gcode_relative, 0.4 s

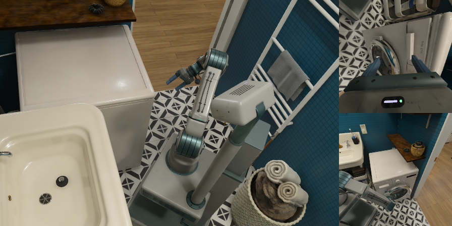R 308 -422 770, 49 50 -71, 50 50 71, 90. Camera 20 724 2016, 14 -60 -79, -89 -43 17

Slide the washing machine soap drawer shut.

M2
